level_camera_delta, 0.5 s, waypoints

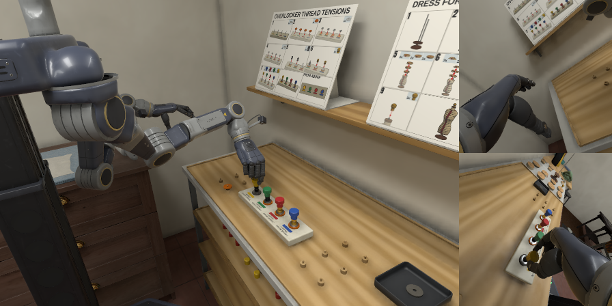R 49 501 890, 0 100 0, 45 0 -89, 11, tips 16 28 124, 15 65 125, 7 44 67, -10 40 60, -21 40 54. L -232 389 1188, 45 87 21, -78 50 -37, 96, tips 15 12 123, 21 -106 124, 4 -106 125, -13 -107 122, -28 -104 102. Base. Camera 589, -3 41 91, 100 8 0

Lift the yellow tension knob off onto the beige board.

R500501499500377500489t500517495i503484495m500501496r500502496l500502496 L500500500500500501500 B500500500
